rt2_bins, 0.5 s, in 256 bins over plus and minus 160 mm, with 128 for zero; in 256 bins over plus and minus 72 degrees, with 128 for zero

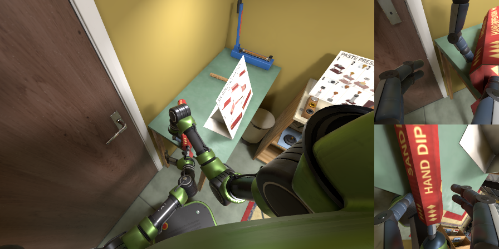R 480 -169 883, -10 -43 -90, -21 -87 45, 73, tips 0 -54 146, 12 36 147, -12 38 146. L 446 -66 856, 89 34 -31, 25 -92 -30, 119, tips 0 103 127, 12 -33 147, -12 -33 147. Base. Head -20 57. Camera 94 -23 1660, 51 -19 -84, -34 -94 0

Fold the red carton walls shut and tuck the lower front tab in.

0 127 125 134 114 132 128 121 128 133 128 128 128 128 128 127 128 128 128 128 128 128 128 9 128 131 125 128 128 128 128 128 128 128 128 128 128 128
